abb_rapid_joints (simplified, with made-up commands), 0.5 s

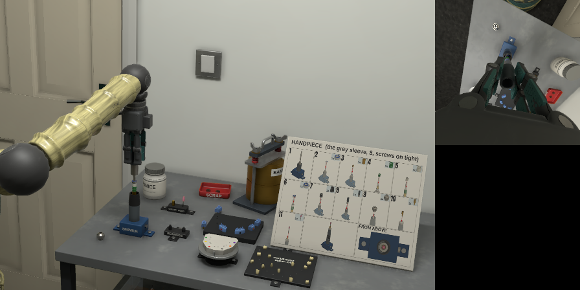R joints 124 51 83 110 -63 -101 -100, 626 -216 249, 0 0 -100, 34 94 0, 24. Torso joints 510. Base. Camera 561 -1902 896, 17 93 -34, 99 -16 5
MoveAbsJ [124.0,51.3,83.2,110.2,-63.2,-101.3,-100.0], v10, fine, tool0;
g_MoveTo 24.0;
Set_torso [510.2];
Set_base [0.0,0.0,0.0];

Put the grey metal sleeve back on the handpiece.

MoveAbsJ [123.4,51.8,82.5,111.3,-63.9,-100.0,-99.9], v30, fine, tool0;
g_MoveTo 15.7;
Set_base [0.1,0.0,0.0];
